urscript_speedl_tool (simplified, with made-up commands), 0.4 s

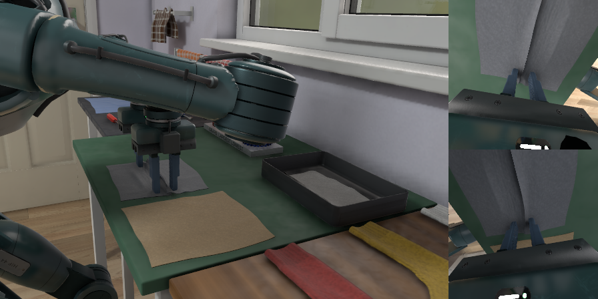R -105 314 709, 1 100 -1, 89 0 45, 24. L -163 314 843, 0 100 0, -89 0 -45, 24. Base. Camera 327, 1 32 95, 100 -3 0

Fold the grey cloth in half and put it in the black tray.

right: speedl(in_tool([0.000, 0.000, 0.000, 0.00, -0.02, -0.01]), a=5)
right: rq_move(219)
left: speedl(in_tool([-0.002, 0.000, 0.000, 0.00, 0.00, 0.00]), a=5)
left: rq_move(214)
set_base([0.000, 0.000, 0.000])
